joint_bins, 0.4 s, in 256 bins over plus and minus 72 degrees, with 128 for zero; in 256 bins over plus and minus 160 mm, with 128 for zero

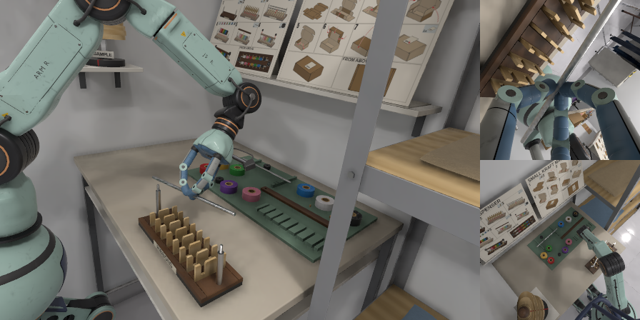R joints 22 20 100 -22 86 150, 276 -226 136, -66 -20 -73, -70 -20 68, 2, tips 0 -14 147, 6 4 144, -4 4 145. Torso joints 163. Base. Camera -11 -727 450, 60 71 -37, 78 -62 8

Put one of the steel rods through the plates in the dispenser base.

140 141 130 135 125 140 30 128 128 128 128 128 128 128 128 128 128 128 128 128
